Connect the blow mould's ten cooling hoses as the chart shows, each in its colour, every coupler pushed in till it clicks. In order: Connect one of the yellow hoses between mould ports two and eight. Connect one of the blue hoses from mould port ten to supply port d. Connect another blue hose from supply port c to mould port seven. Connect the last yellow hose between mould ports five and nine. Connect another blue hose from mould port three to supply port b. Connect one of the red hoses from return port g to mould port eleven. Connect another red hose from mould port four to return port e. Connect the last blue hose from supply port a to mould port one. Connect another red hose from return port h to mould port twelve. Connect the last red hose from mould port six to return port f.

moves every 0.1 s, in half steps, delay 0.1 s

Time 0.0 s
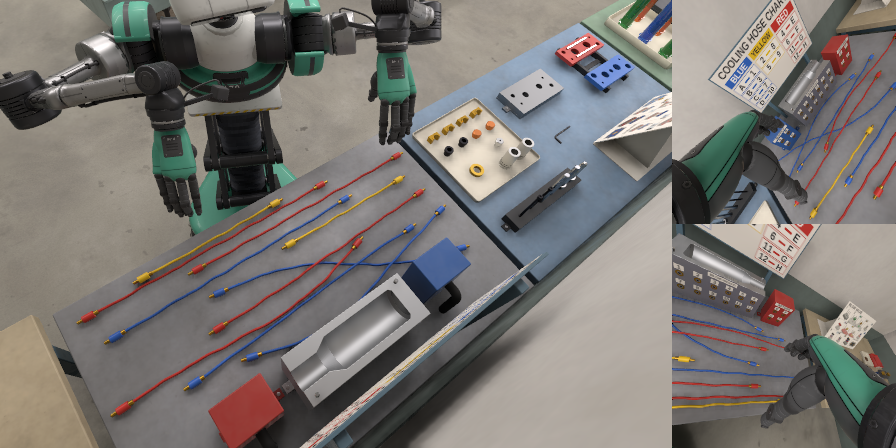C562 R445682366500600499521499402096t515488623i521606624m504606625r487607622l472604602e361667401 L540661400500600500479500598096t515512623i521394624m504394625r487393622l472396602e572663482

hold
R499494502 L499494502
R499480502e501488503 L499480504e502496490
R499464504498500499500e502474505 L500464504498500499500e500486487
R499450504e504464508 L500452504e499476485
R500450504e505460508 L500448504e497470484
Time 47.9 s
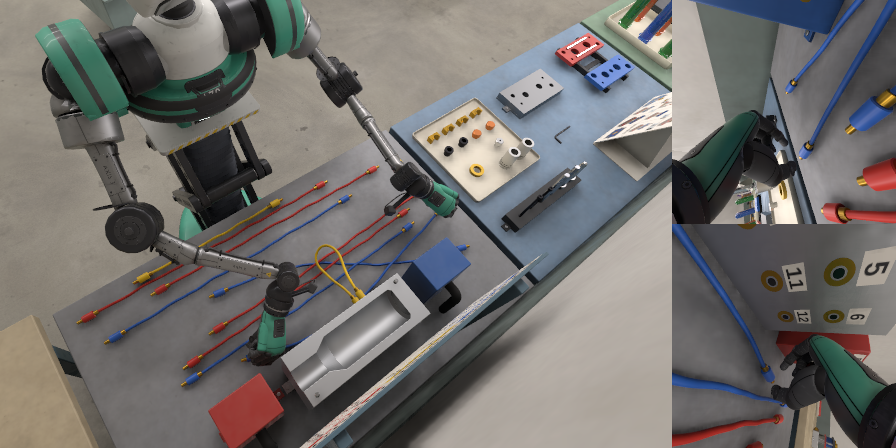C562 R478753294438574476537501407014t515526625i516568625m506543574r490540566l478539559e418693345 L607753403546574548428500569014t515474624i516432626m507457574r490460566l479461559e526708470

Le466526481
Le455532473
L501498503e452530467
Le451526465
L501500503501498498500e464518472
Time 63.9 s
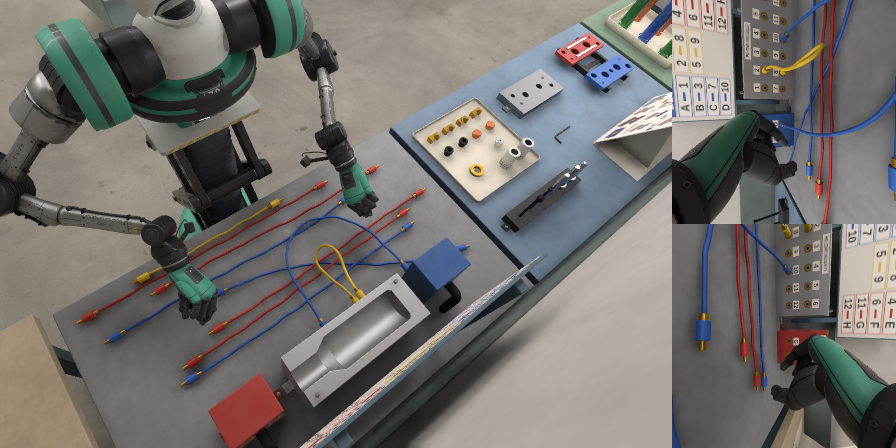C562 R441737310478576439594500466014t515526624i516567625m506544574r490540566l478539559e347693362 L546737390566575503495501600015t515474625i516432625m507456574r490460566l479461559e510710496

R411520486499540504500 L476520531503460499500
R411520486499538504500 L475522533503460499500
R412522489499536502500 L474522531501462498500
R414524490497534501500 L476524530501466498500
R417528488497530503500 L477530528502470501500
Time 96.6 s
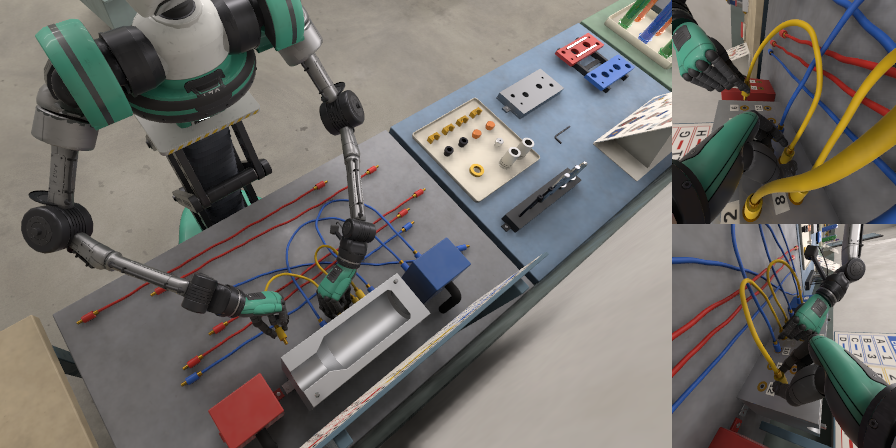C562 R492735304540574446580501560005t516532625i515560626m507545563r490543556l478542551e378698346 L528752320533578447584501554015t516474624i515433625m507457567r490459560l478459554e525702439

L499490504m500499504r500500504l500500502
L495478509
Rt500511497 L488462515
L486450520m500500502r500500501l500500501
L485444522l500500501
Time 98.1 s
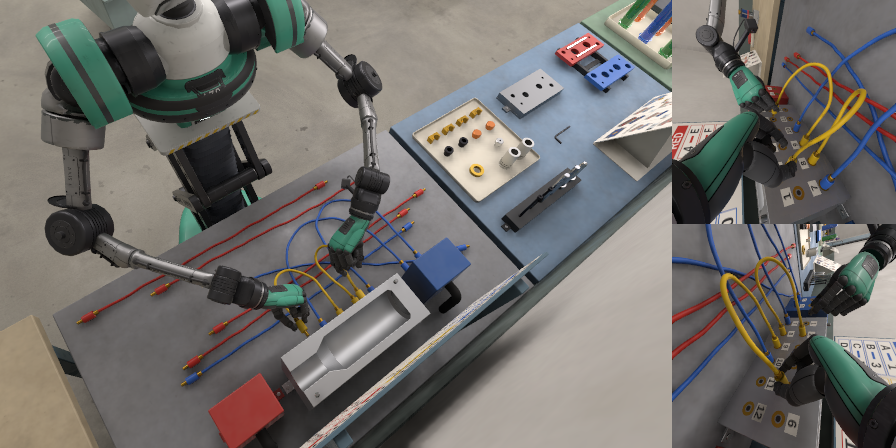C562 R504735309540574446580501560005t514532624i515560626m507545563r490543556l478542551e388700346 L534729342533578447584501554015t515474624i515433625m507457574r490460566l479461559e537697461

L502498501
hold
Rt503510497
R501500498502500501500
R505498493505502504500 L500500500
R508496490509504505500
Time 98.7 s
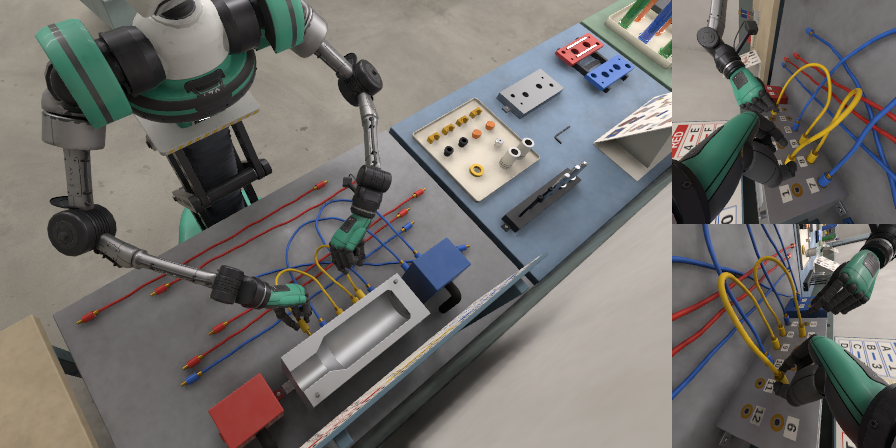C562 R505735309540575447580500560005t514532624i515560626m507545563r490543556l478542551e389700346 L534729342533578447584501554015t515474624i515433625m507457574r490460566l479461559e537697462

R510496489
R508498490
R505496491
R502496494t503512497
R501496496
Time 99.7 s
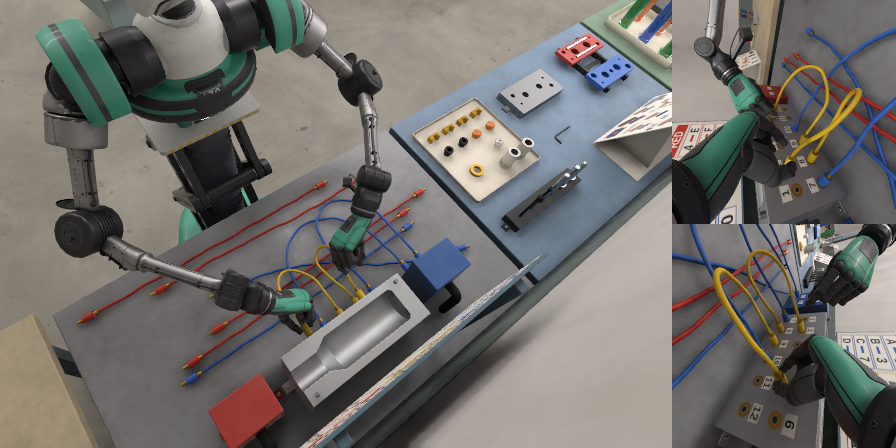C562 R507734306537578449581500559004t515533624i515560626m507545563r490543556l478542551e393699345 L534729342533578447584501554015t515474624i515433625m507457574r490460566l479461559e537697462

R500500496t505535482i507465482
R501500492t505535482i507464481
R503498486
R504498482t505534483m500500499
R504498478
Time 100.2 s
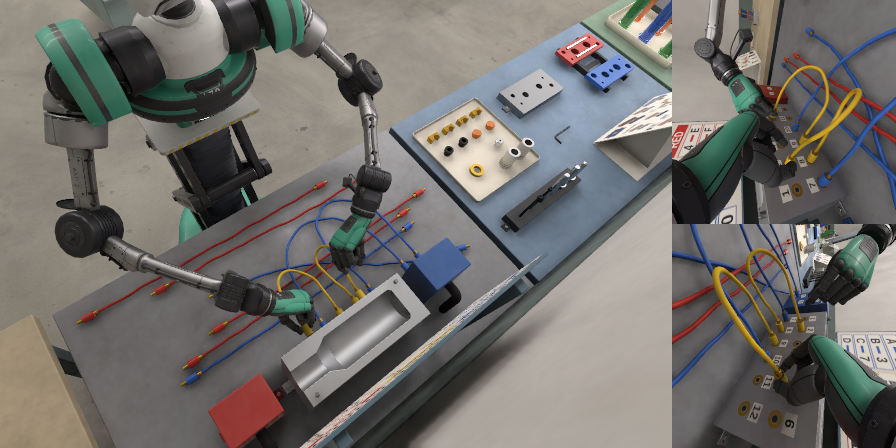C562 R507734305537578449581500559003t516535624i516561626m507545564r490543556l478542551e394699345 L534729342533578447584501554015t515474624i515433625m507457574r490460566l479461559e537697462

R505496474
R505496470
R507496470
R504498472
Rt503533484i506462479
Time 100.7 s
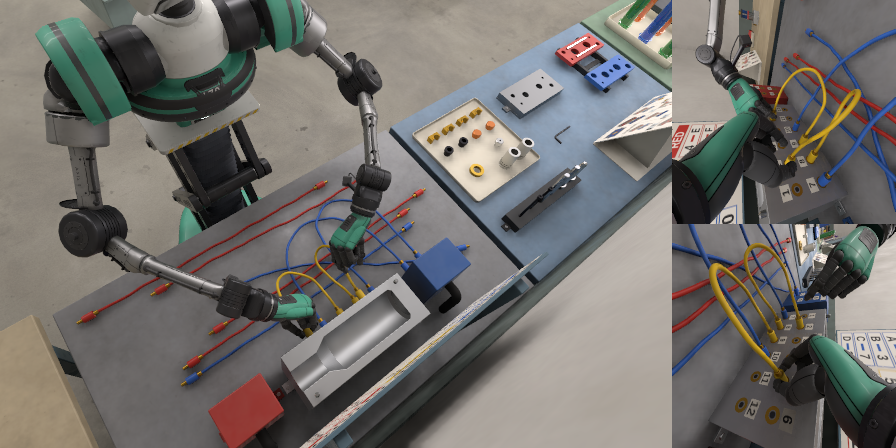C562 R508734303537578450580500560002t516536624i517561626m507545563r490543556l478542551e396698344 L534729343533578447584501554015t515474624i515433625m507457574r490460566l479461559e537697462

R503498475
R502498482
R501500492
R503502499
R500502504
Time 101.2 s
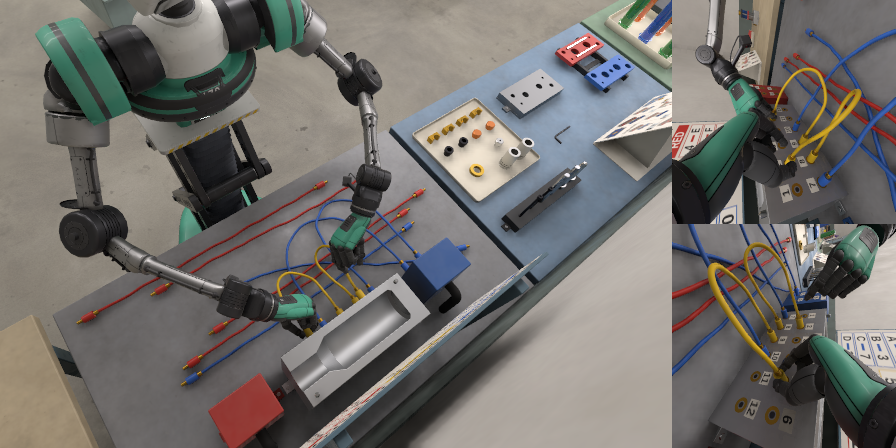C562 R508734303537578450580500560002t516536624i517561626m507545563r490543556l478542551e396698344 L534729343533578447584501554015t515474624i515433625m507457574r490460566l479461559e537697462

R500502504
hold
R501500503t503526489i505470486m500501500l500500499
Rt503522491i504474489
Rt503515495i503482494r500501499
Rt501508498i500491497r500500499
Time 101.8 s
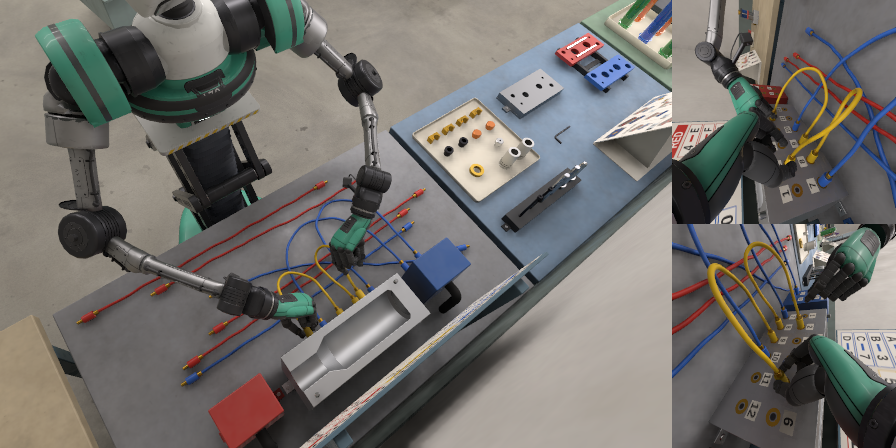C562 R508734304537577449581500559004t515534624i517561626m507545562r490543556l478542551e395698344 L534729342533578447584501554015t515474624i515433625m507457574r490460566l479461559e537697462

Rt500501500i499500500m500499500r500499500l500500501
Rt499500500i499501500r500499501
Rt500500499i500502500
Rt501499499i500502499
R500500500t501498499i500503499
Rt501494500i500506500m500498503r500500503l500500501
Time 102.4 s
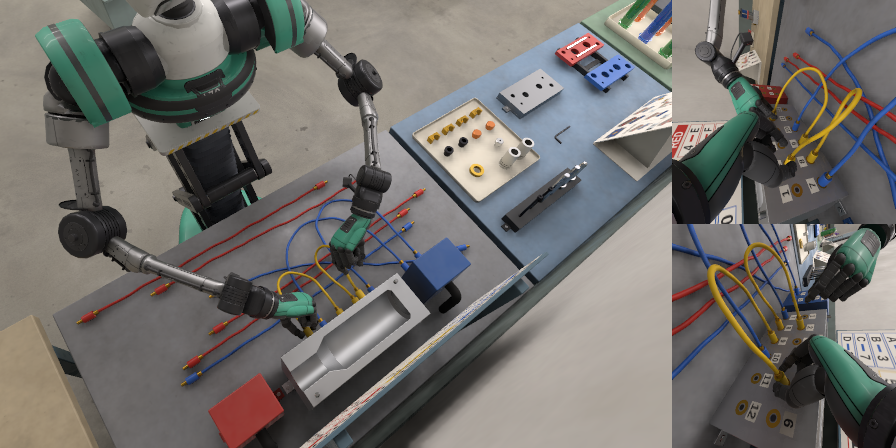C562 R508735304537578449581500559008t515531624i516563626m507545562r490543556l478542551e395698344 L534729342533578447584501554015t515474624i515433625m507457574r490460566l479461559e537697462

Rt500494500i499505500m500499507r500499504l501497503
Rt500497501i499503500m500500508l501499503
Rm499501507r500497504l501498505
R497496503i500499500m500500502r500498504 L502500501
R492490510499500502500m500500502l501499504 L503502503500496500500
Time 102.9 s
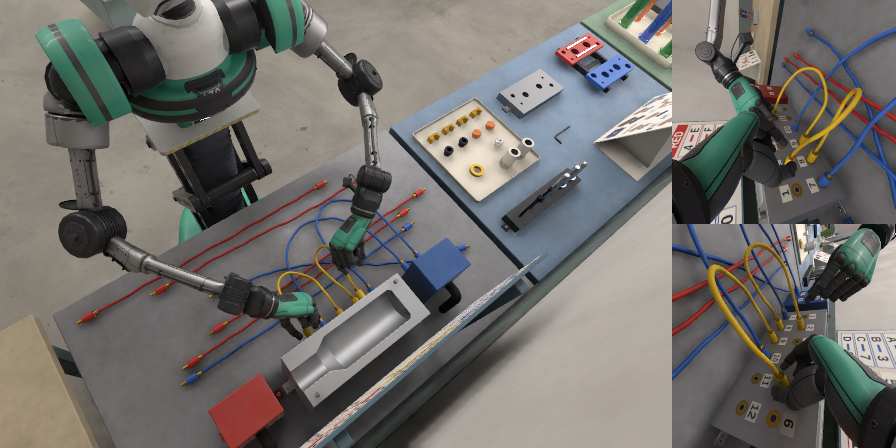C562 R508734304537578449581500559015t515526625i515568626m506544571r490540562l478539556e395698344 L534729342533578447584501554015t515474624i515433625m507457574r490460566l479461559e537697462

R484482520m500500502r500500502 L508502507501492498500
R474472531500504500500r500500502 L510504512501486498500
R464474529500510500500m500500502l500500501 L515504518500480500500
R455482518500518500500 L521502525498472499500
R449492505500528500500m500500501r500501501 L528498527499466497500
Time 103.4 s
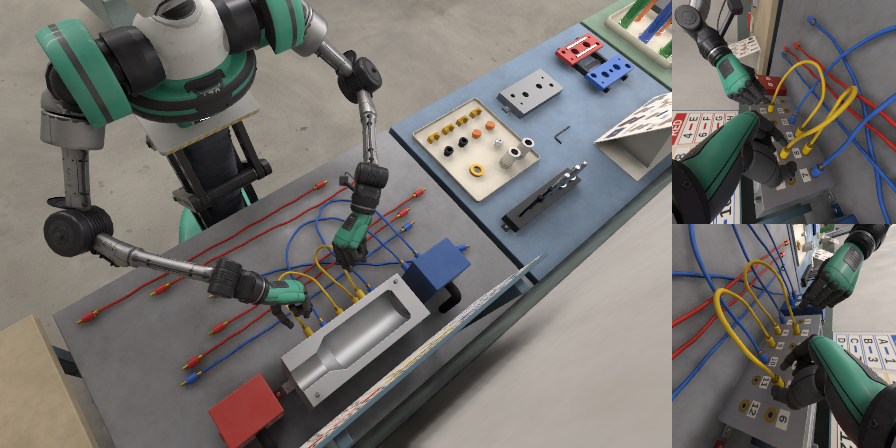C562 R502729310534578447584501555015t515526625i515568626m507543574r490540565l479539559e388699345 L537731345540578451577500564015t515474624i515433625m507457574r490460566l479461559e537697465

R447500493498536499500 L533498531501464498500
R447504489497538501500 L535500532501462498500
R447504489497538501500 L535500532499460497500
R447502487497538501500 L535498532499458497500
R451502484497540501500 L533498531501460498500
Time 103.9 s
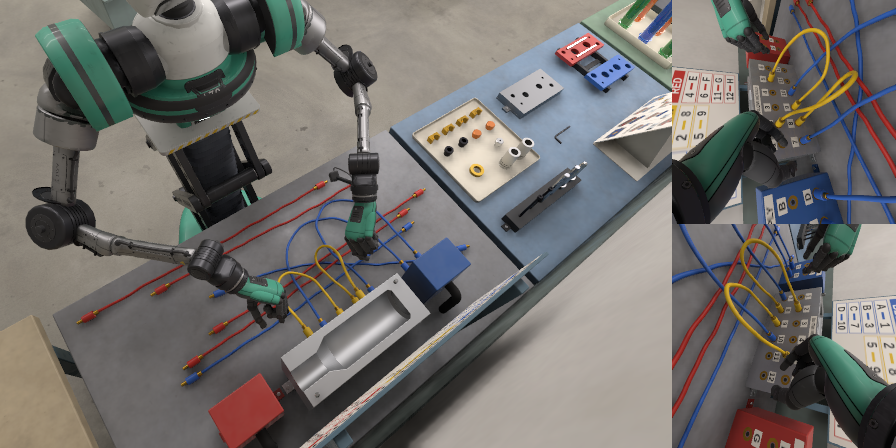C562 R487730307516577438597501526014t515526625i515568626m507543574r490540566l479539559e377701350 L547730354555577467551500586015t515474624i515433625m507457574r490460566l479461559e535699473

R454502479497540501500 L534500530501460498500
R458502474498538499500 L534500530501460498500
R461500473498538499500 L534500530501460498500
R462500471497540501500 L532500529501460498500
R462500471497540501500 L533502527501458498500
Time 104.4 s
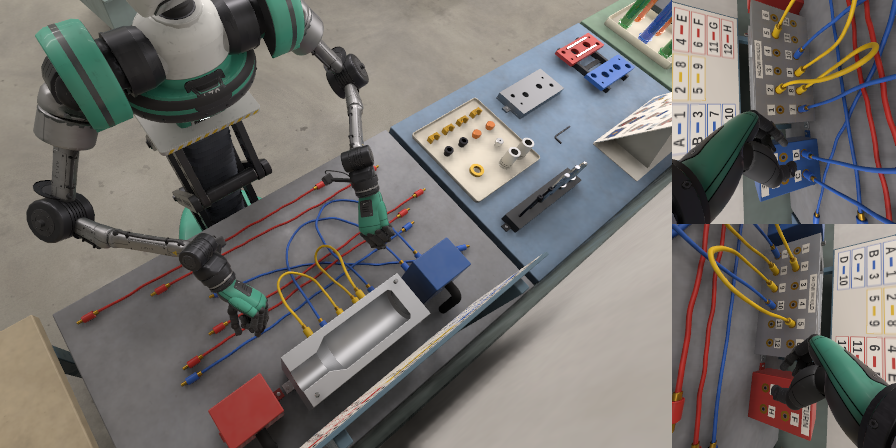C562 R474730301494576436600501491014t515526625i515567626m507543574r490540566l479539559e373705355 L556730363564576489517499598015t515474624i515433625m507457574r490460566l479461559e530704475

R464498472497538501500 L533502527501458498500
R462500471499538502500 L535502528501460498500
R462500471499540502500 L536502530501460498500
R462500471497540501500 L534502530501460498500
R464498470497538501500 L534500530501460498500
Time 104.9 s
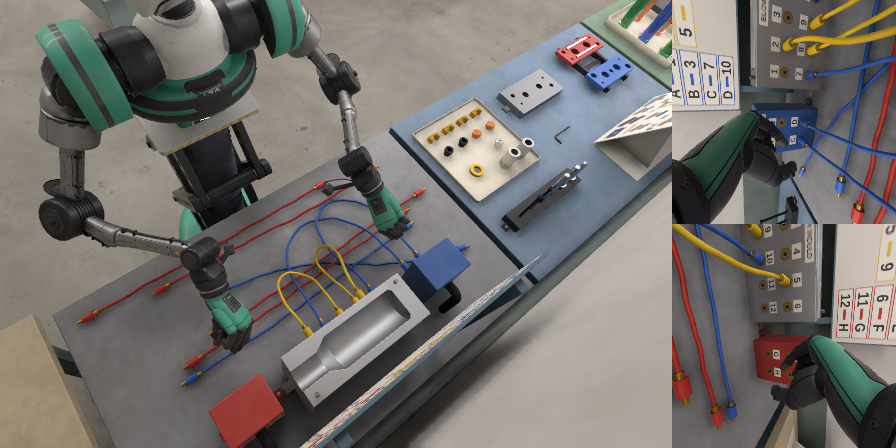C562 R463730293471576442590501457014t515526625i515568626m507543574r490540566l479539559e376708358 L565731372564576513481500598015t515474624i515433625m507457574r490460566l479461559e525708473

R462500469497538501500 L535502528501460498500
R462504471497538501500 L535504528501462498500
R463516473497534501500 L533516527501466498500
R468532477497526501500 L530532524501472498500
R469550480499520502500 L527550520501476498500
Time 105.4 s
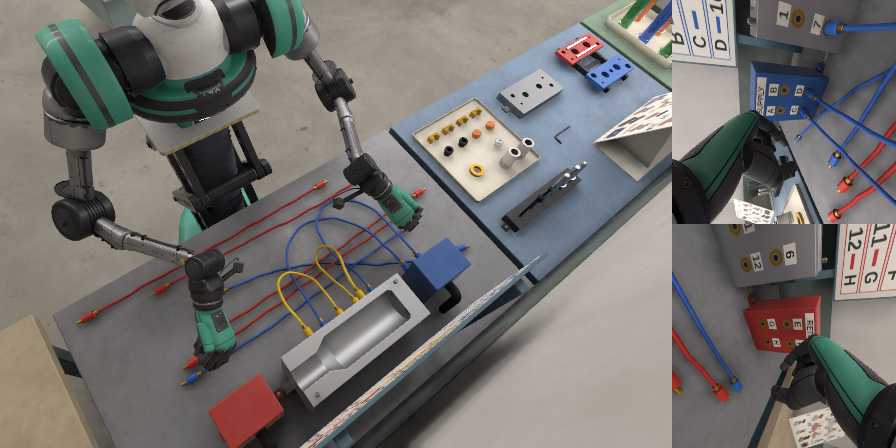C562 R453733286454575453571500430014t515526625i515568626m507543574r490540566l479539559e381710360 L573733380557575533449500586015t515474624i515433625m507457574r490460566l479461559e522711468

R469564484499518502500 L525562520500482500500
R473568486498516499500 L521568518500486500500
R474568488498512499500 L521568518501486498500
R478554490500510500500 L516556514501488498500
R486540493500508500500 L511538510500492500500
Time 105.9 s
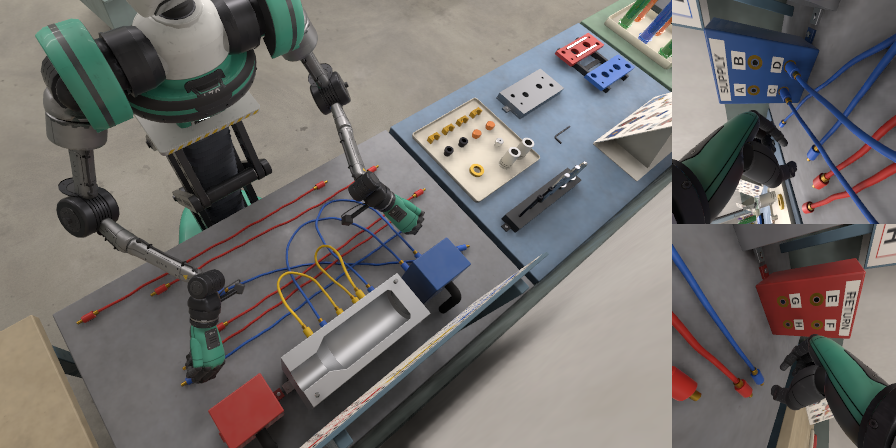C562 R445749282447575460560500420014t515526625i515567626m507543574r490540566l479539559e382713363 L579750386551574543436500577015t515474624i515433625m507457574r490460566l479461559e519713467

R493522495 L506520507
hold
hold
L500498500
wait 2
L501498498
hold
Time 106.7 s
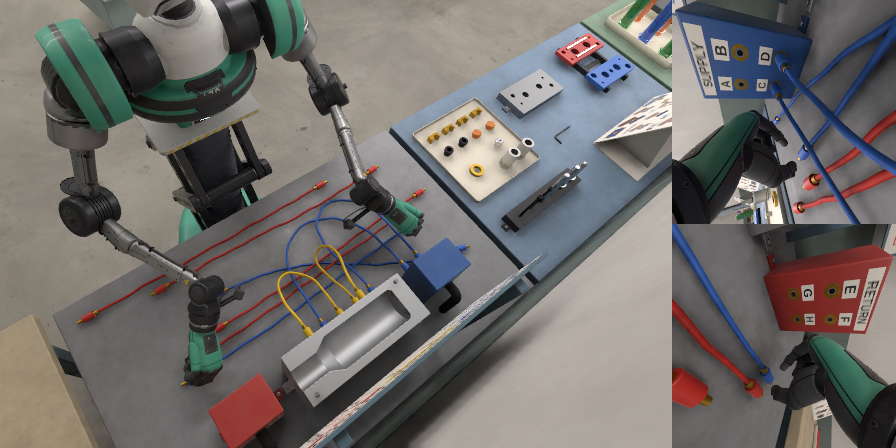C562 R444753281446575461558500419014t515526625i515567626m507543574r490540566l479539559e383713364 L580754387550574544435500576015t515474624i515433625m507457574r490460566l479461559e518713466

hold
R500500500 L500500500
R501508498500502500500 L498510499
R504516500 L494520498500502500500
R507520498499504502500 L496528494500504500500
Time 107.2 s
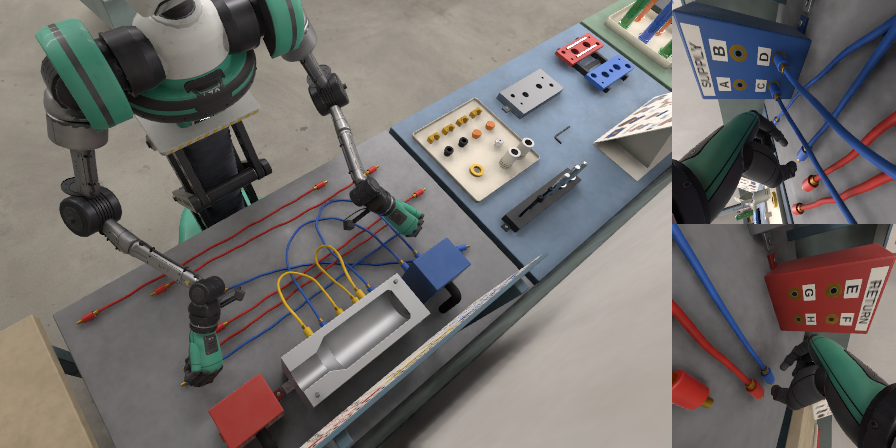C562 R444754281446575462558500418014t515526625i515568626m507543574r490540566l479539559e383713364 L580755387550575544435500576015t515474624i515433625m507457574r490460566l479461559e518713466

R508518496 L499528491
R507516492 L504520489
R505514491 L507514488
R502512494 L508512490
R501512498 L504512495
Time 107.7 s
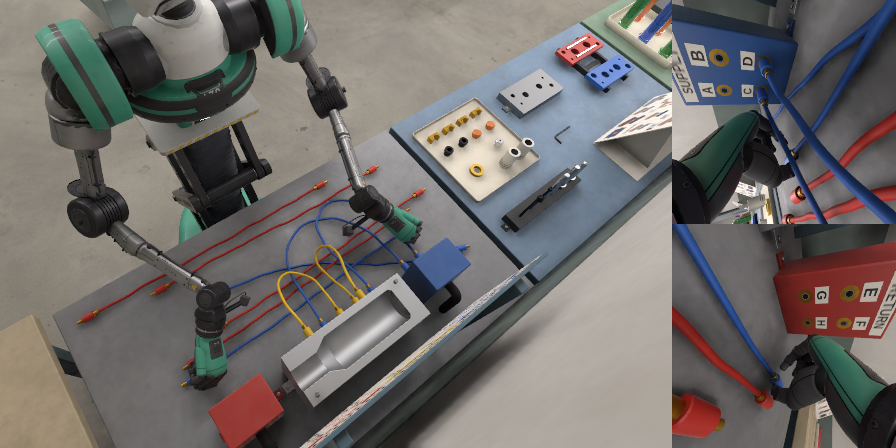C562 R446759280444574462556500417014t515526625i515568626m507543574r490540566l479539559e387714364 L581760384551574543436500577015t515474624i515433625m507457574r490460566l479461559e517714464

L501508498
L500502500t500499501
hold
hold
Rt500502500i500498500 Lt501499500i500499501
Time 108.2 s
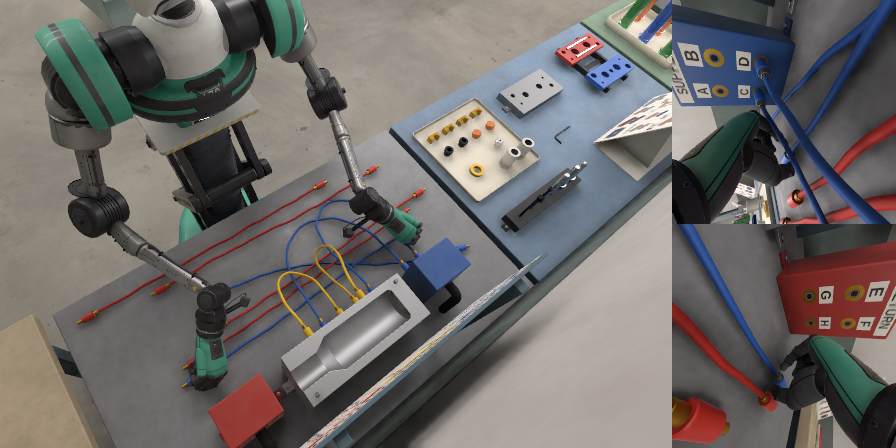C562 R446760280444574462556500417014t515526625i515567626m507543574r490540566l479539559e387714364 L581762384551575543436500577014t514474625i515433625m507457574r490460566l479461559e517714463

Rt500506500i500494500 Lt501494500i500504501
R501498498 L500500500
Rt500506500i500493500 Lt500494500i500507500
R500500500t500505500i501494500 L500500500501502498500t500494499i501508499
Rt500502499i501497499 Lt500494499i501508499
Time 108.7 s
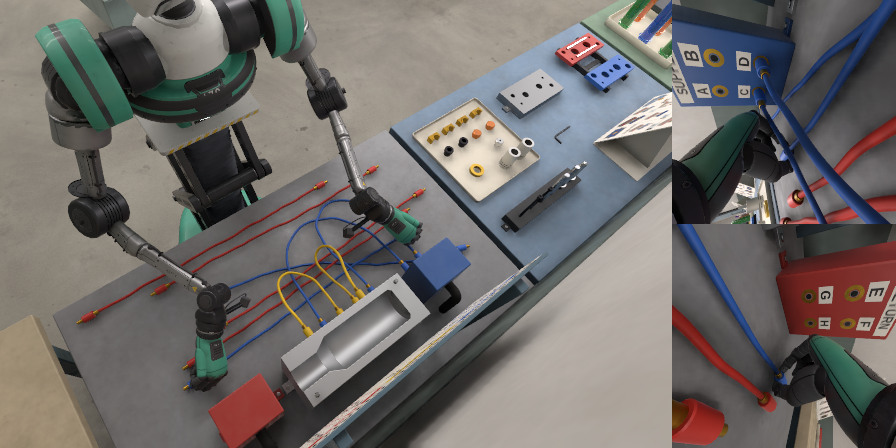C562 R446760279444574462556500417006t515531625i515562626m507543574r490540566l479539559e387714364 L581762383551575543436500577007t515469625i515437626m507457574r490460566l479461559e517714463

Rt501508497i502491497m500500499r500500499l500500499 Lt501496499
Rt501515495i502485494m500500497r500500497l501500497 L499500502500500500500t501489497i502512496m500500498r500500498l500500499
R500500500t502519494i503482493 Lt502482494i503519493m500500497r500500497l500500497
R500498500m500500497r500500497 L500498500t502480493i504521492m500500497l501500497
R499492502t502518494m500500497r500500497l501500497 L497492501m500500497r500500497
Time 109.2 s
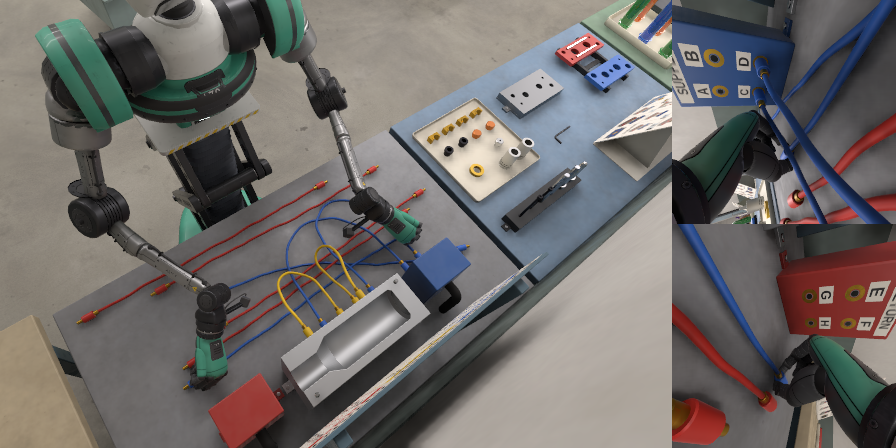C562 R446760279444574462556500417004t515533624i516560625m507544572r490540563l479539557e387714364 L581762384552574542436500577004t515467625i515440626m507456572r490460564l479461557e517714463

R498486506m500500497 L496482505m500500497r500500497l501499498
R494472511m500500497r500500497 L490466509m500500497l500500498
R489462519m500500497r500500497l500500498 L485454518m500500497r500500497l500500498
R475460538500498500500 L472454535500502500500m500500497l500500498
R462462556500494500500t503518494m500500497r499501497l500501498 L460458551502504501500m500500497r500499497l500499498
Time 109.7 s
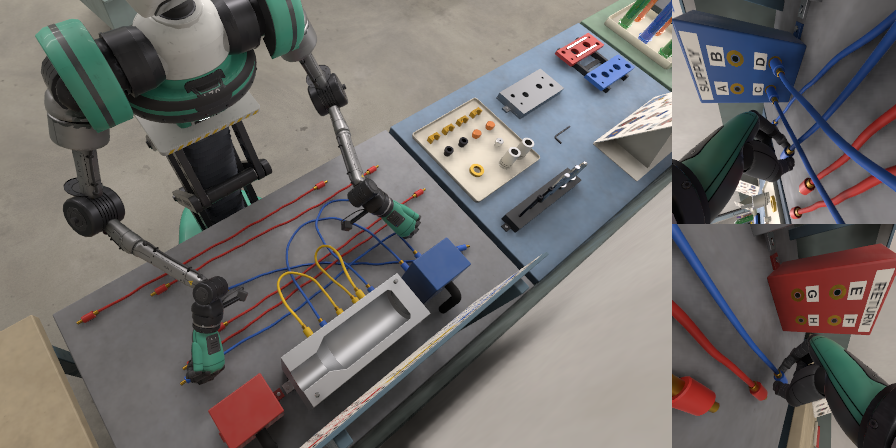C562 R444754282445574462557500418004t515533624i517560625m507544567r491540559l479539553e384714364 L579754386552574542437500577003t514466624i517440626m507456568r490460560l479461554e517714466

R447468574503494503500e420494526 L448466570506504502500
R437474583511494506500 L440472582509504505500m500500497l500499498e495488581
R433480588517496513500m500501498r500501499l500501499 L438480588517502513500m500499498r499499498e496484573
R433484588523500517500 L438486588525500518500e496484558
R433488588528502521500 L438490586528500521500e495486549
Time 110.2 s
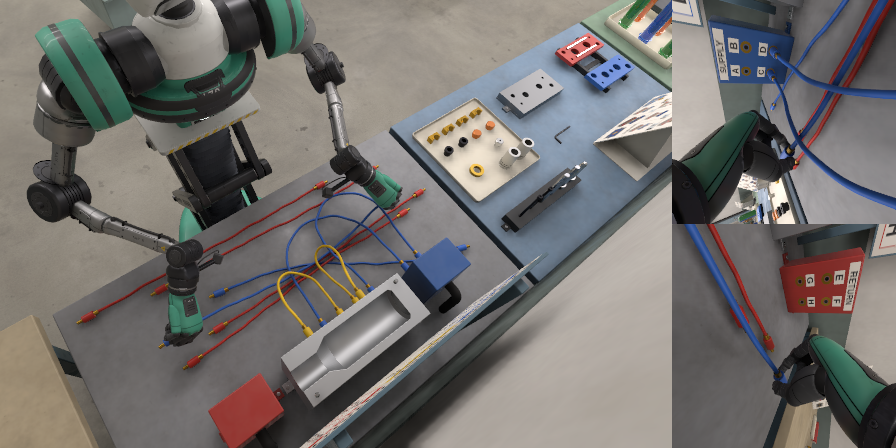C562 R429747303443574465561509421004t516533624i517560625m507544564r490541557l479540551e365712371 L564747406549574546440490579004t515466624i517440626m507456564r490459557l479459551e515712486

R436490587531502524500r500501499l500501500 L438490586530500522500m500499499r500498499l500499500e494484545
R436488587531502524500 L438490588532500523500e494484540
R437488585530500524500 L438490586532500523500e494484538
R451490576526496522500 L452490572529504519500
R472490558521488518500 L469490550522512515500
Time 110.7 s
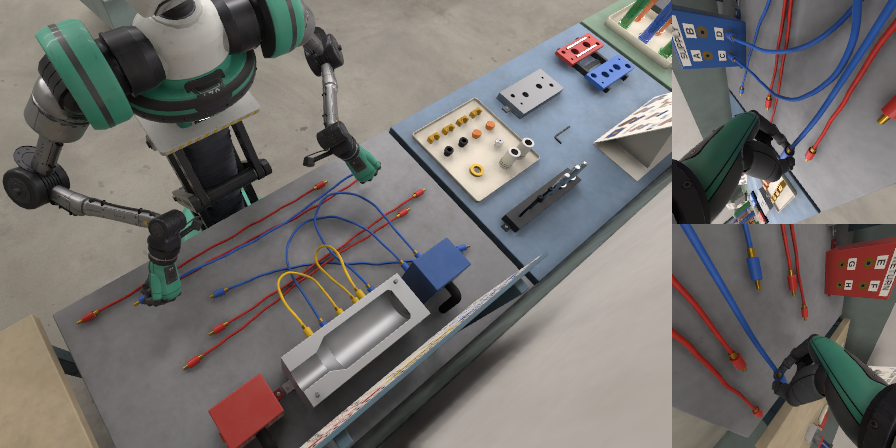C562 R412744326429568482556540428004t516533624i517560625m507545563r490542556l478541551e353707376 L547744428536568564446460574004t515466624i517440626m507455563r490457556l478458551e513707498

R503488533513478511500 L492488523514522509500
R527486514507470505500 L509488499509530505500
R542486503503464503500 L520486486504536501500
R546486496502462501500 L526486482500538500500
R549486495501462498500 L527484480498540499500
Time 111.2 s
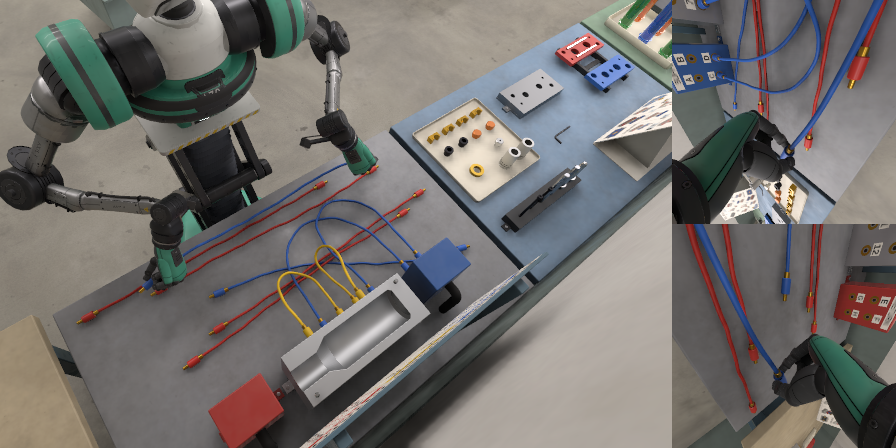C562 R416741332430564469569550447004t516533624i517560625m507545563r490542556l478541551e351705375 L548740431548564559468450580004t515466624i517440626m507455563r490457556l478458551e517701505

R551482495500464496500 L527482478496538500500
R559478496499466491500 L526476471489536500500
R566472495497468484500 L526470465482532502500
R571468492497468480500 L526466458478530502500
R574468491498470478500 L527466457473528503500
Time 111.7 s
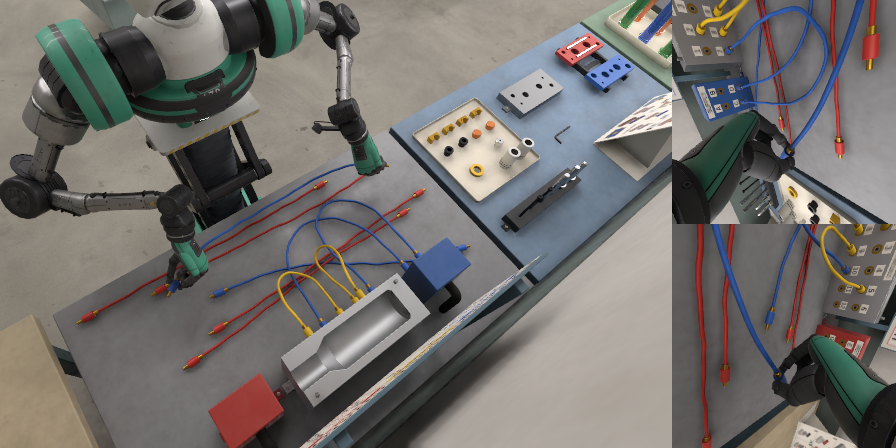C562 R433735330448568448585543471004t516533624i517560625m507545563r490542556l478541551e355705370 L556735423564569535495458591004t515466624i517440626m507455563r490457556l478458551e522692510

R576466490498472478500 L529466457471528504500
R576466490496472475500 L529466457473530505500
R576466492496472475500 L529466457473530505500
R576468492498472476500 L529466457473528505500
R578470490498470478500 L527468455473528503500
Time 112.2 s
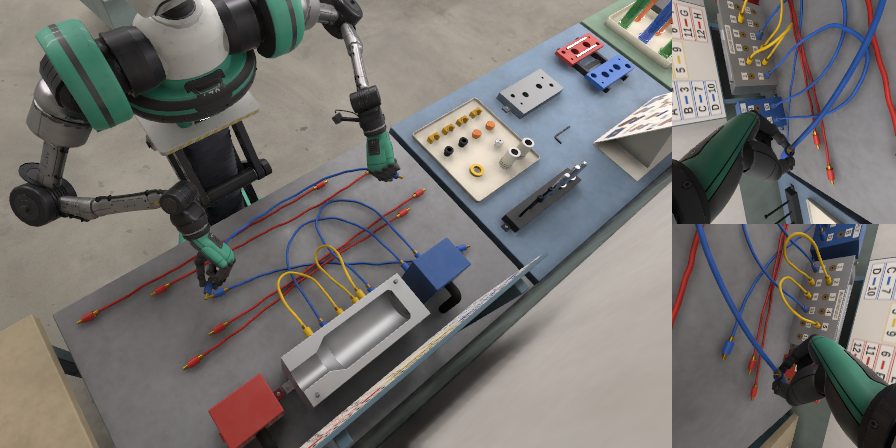C562 R454726327477574436597524493004t516533624i517560625m507545563r490542556l478541551e361707366 L563726410566575500521482596004t515466624i517440626m507455563r490457556l478458551e523686514

R580472491498470478500 L526470452473528503500
R585480495499470480500 L519478447480530503500
R592488500500470483500 L509490441486530503500
R600500507502470488500 L499502434493530502500
R607508512503470491500 L496508430497530501500t501482494e552478447
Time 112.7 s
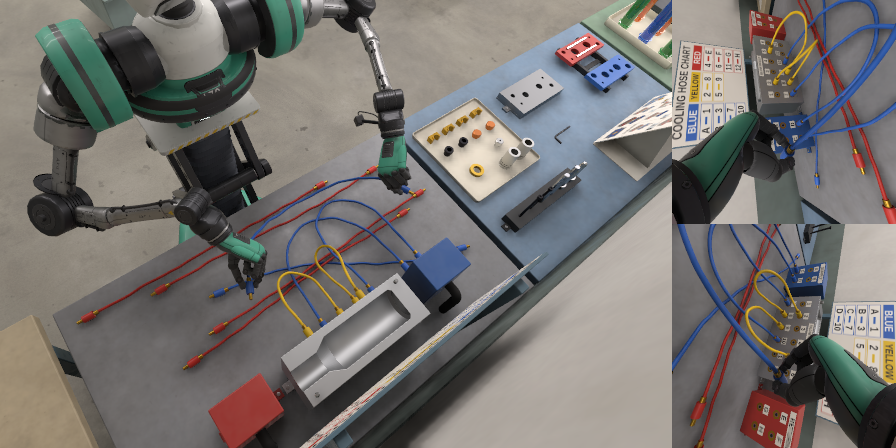C562 R477721326507574433598508520004t516533624i517560625m507545563r490542556l478541551e370708361 L568721395560574470546499589004t515466624i517440626m507455563r490457556l478458551e531677512

R608512512503470492500 L494510430500530500500e530524441
R608512512503468492500 L491512426499530502500
R607514510503468492500 L489514426499532502500
R604518507503470492500 L492518424500532500500
R596528493502472494500 L501532428500528500500
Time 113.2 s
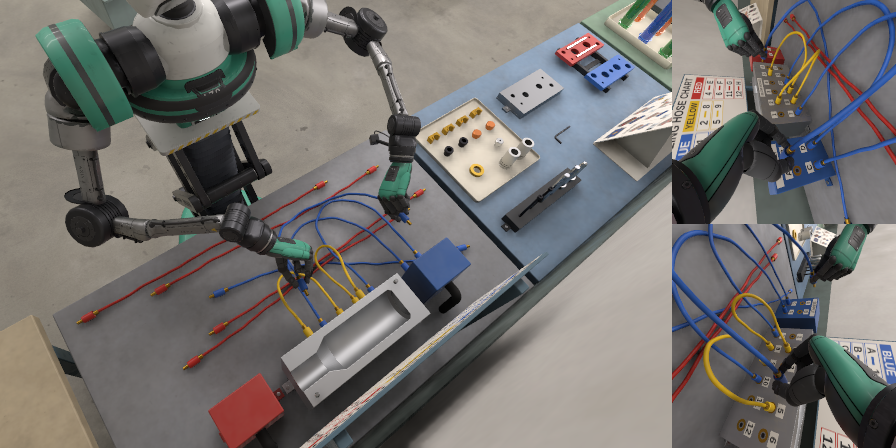C562 R507724330529574440589503546004t516533624i517560625m507545563r490542556l478541551e390709356 L566724375549574455568500573004t514466624i517440626m507455563r490457556l478458551e539683496

R583538482503474497500 L512546434500524500500
R563542474503482499500 L516550446498518499500
R542540473501488498500 L516546461498512499500
R522530480 L512532479500506500500
R508518490501498498500 L506518489
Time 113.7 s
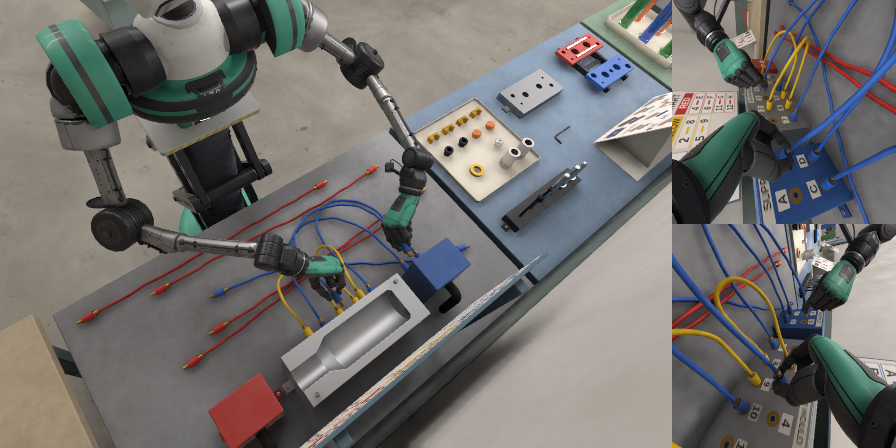C562 R525733325540574446580501560004t516533624i517560625m507545563r490542556l478541551e405705353 L569735360541574447579500561004t514466624i518440626m507455563r490457556l478458551e538694476

R501508498 L501506496
hold
hold
hold
hold
R503500497502502501500 L501500496502492501500
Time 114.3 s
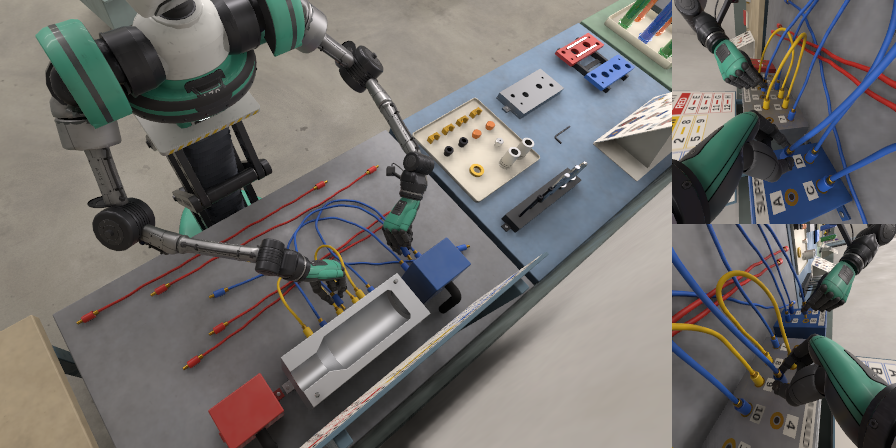C562 R525735324540574446580500560004t516533624i517560625m507545563r490542556l478541551e406705353 L569737359541574447580500560004t514466624i518440626m507455563r490457556l478458551e538696474

R507500494503504503500 L505498491503484503500
R509498493505504504500 L507498486505480504500
R510496491503504503500 L507498486505482504500
R508496490502504501500 L507500486504488501500
R508498490 L506498489
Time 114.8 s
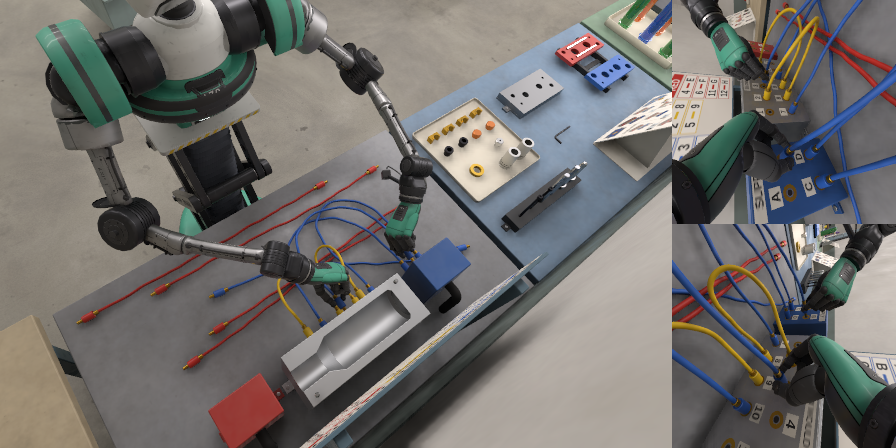C562 R527735322537576447582501558004t516533624i517560625m507545563r490542556l478541551e409704352 L571737357545577455571500571004t513466624i518440626m507455563r490457556l478458551e538695472

R505498491 L505498491t504481494
R503498492 L505496493
hold
hold
hold
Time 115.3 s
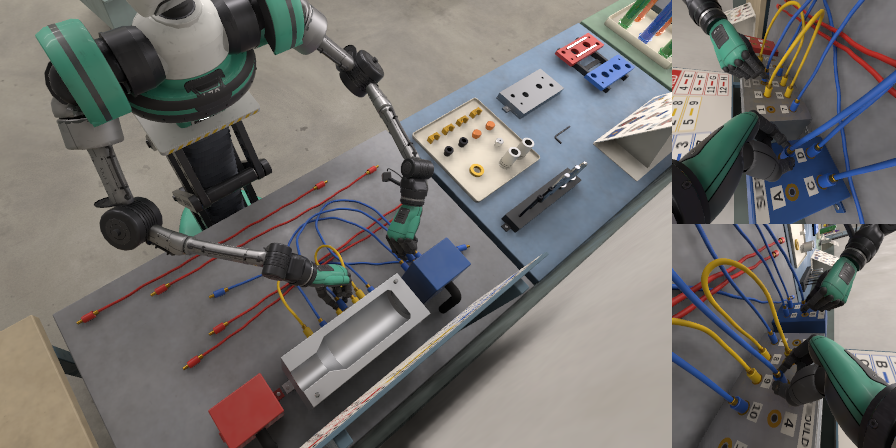C562 R528734321537577447582500557004t516533624i517560625m507545563r490542556l478541551e411703352 L572737355546577456570499571004t515467624i518440626m507455563r490457556l478458551e538696469

hold
hold
hold
hold
R501500496t504527489i504474488 Lt503472488i503529486m500500501r500500501
R502500494t505534484i506467483 L505500498t505465483i505536481
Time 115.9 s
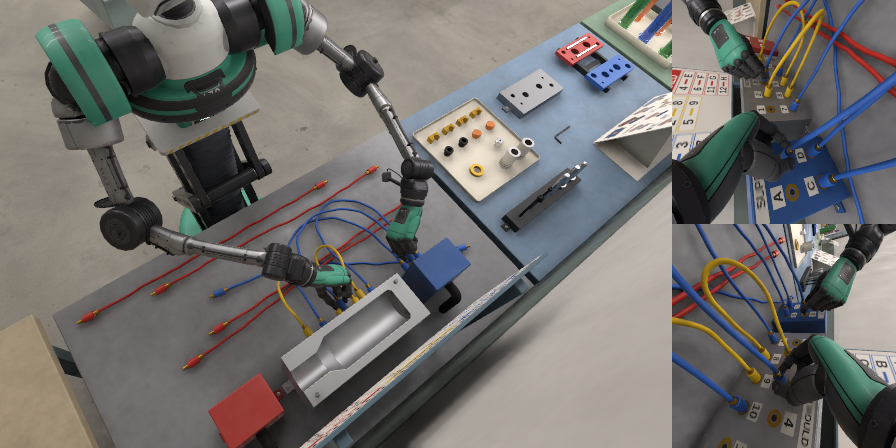C562 R528734321537577447582500557004t516533624i517560625m507545563r490542556l478541551e411703352 L572737355546577456570499571004t515467624i518440626m507455563r490457556l478458551e538696469

R504498489t505535483i506467482r500501500 L508500495t505464483i505536480
R504498482 L512498490r500500499
R505498476 L516498485t506465483m500500499
R503498474 L519498484
R504498467 L523496483
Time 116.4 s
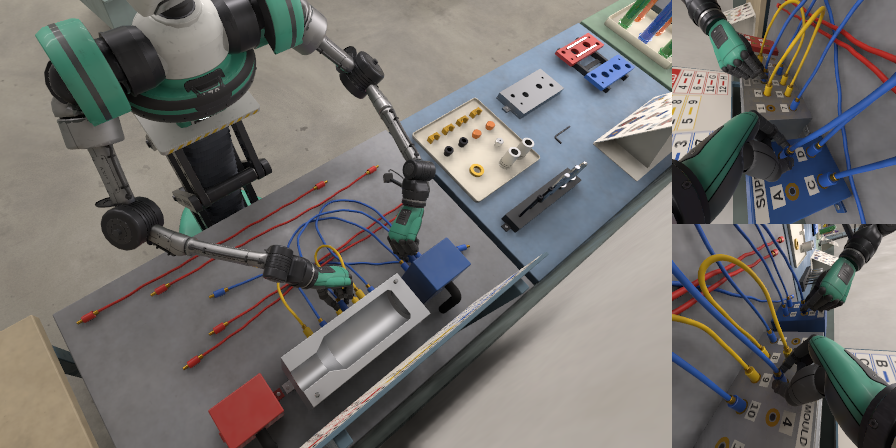C562 R529734320537577448582500558003t518534624i516560625m507545563r490543556l478541551e412702352 L573737355545578456571499571003t514466624i517440626m507455563r490457556l478458551e539696468

R507498464 L526496482
R507500464t501533484i506465482 L527496480
R508500467 L527496480
R505502468
R507502470 L522498487
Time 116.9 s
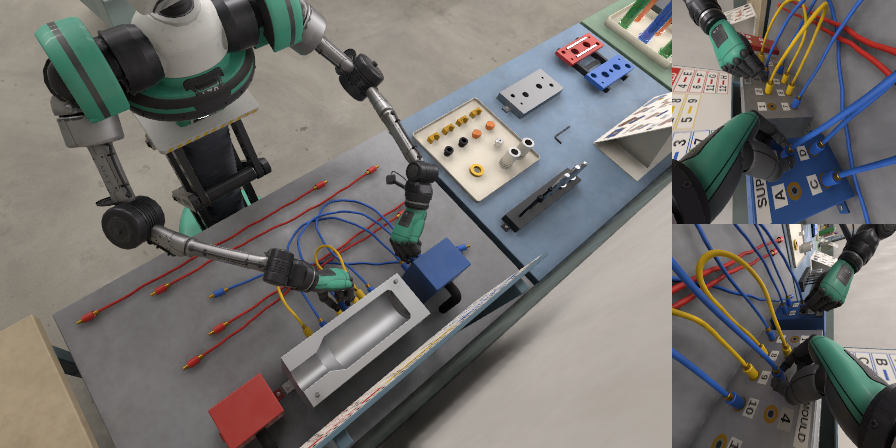C562 R529733319537577448581500559002t521536623i516562626m507545563r490543556l478542551e414701351 L574736353544578456571499570003t516466624i517440626m507455563r490457556l478458551e539695465

R504502484 L515498493
R501504496 L506500496
R502504505 L500502500
R501504509 L497502503
hold
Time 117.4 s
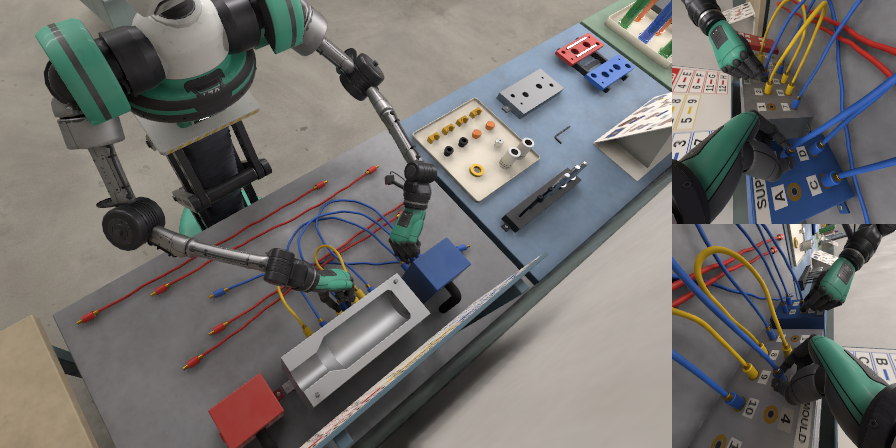C562 R529734319537577447582500558002t519536624i516562626m507545563r490543556l478542551e413702351 L574737353545577456571499571003t515466624i517440626m507455563r490457556l478458551e539696466

R500502506
Rt501533483
hold
Rt501526489i505472488 Lt505472488i505528487
Rt500509497i501490497 Lt501490497i501510497
Rt500499500i500501500 Lt500501500i501500500
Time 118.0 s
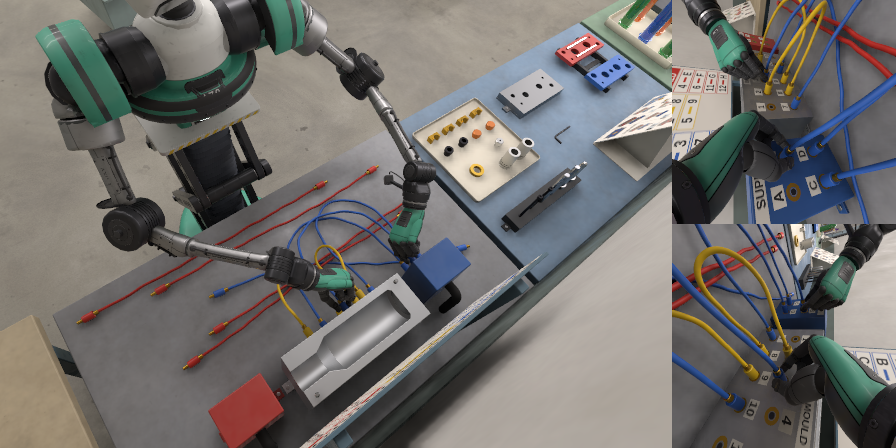C562 R529734319537576447582500557003t519536624i515562626m507545563r490543556l478542551e413702352 L573737353546577456570499571003t514466624i516440626m507455562r490457556l478458551e538696467

Rt500499500i500501500 Li501499500
Rt500499500i500502500 Lt500501500i500498500
Rt501499500i500502500 Lt501502500
Rt500495499i499505499m500500502r500499501l500499501 Lt501505499i500496499m500500502r500501501l500501501
Rt499494500m500498504r500500503l501498503 Lt501507500i499493499r500501502l500500503
